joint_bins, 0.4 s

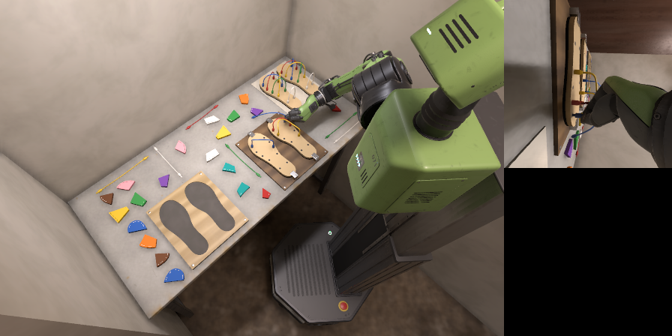R joints -43 48 53 67 -26, 189 -504 58, 81 -22 -54, 36 92 17, 0, tips 16 38 126, 17 52 126, 6 44 65, -10 42 58. Torso joints 841. Base. Camera 392 323 1105, -3 -49 -87, -100 5 1

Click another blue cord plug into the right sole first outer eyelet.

101 156 168 81 177 0 128 128 128 128 128 128 128 128 129 128 127 129 128 128 128 128
